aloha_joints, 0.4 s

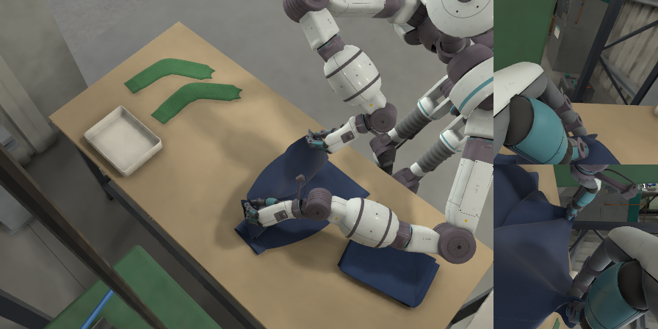R joints 138 8 -114 127 55 -107 74, 572 26 251, 34 -71 -61, 90 43 -1, 0, tips 21 51 150, 28 72 154, 6 71 154. L joints 66 44 -45 101 32 -41 89, 863 138 143, 34 -70 -62, -92 -38 -8, 0, tips 22 -46 154, 29 -67 155, 6 -64 153. Torso joints 453. Base. Camera 1100 779 1677, -16 -46 -88, -93 37 -2
[1.153, 0.760, -0.790, 1.761, 0.563, -0.722, 1.548, 0.00, 0.022, -0.046, 0.154, 0.029, -0.067, 0.155, 0.006, -0.064, 0.153, 2.403, 0.141, -1.997, 2.224, 0.964, -1.860, 1.291, 0.00, 0.021, 0.051, 0.150, 0.028, 0.072, 0.154, 0.006, 0.071, 0.154, 0.453, 0.000, 0.000, 0.000]

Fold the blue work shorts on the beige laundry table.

[1.176, 0.725, -0.790, 1.755, 0.560, -0.756, 1.556, 0.00, 0.026, -0.084, 0.137, 0.029, -0.042, 0.144, 0.007, -0.054, 0.148, 2.439, 0.213, -2.012, 2.255, 0.950, -1.826, 1.255, 0.00, 0.025, 0.078, 0.138, 0.029, 0.049, 0.144, 0.007, 0.061, 0.149, 0.452, 0.000, 0.000, 0.000]
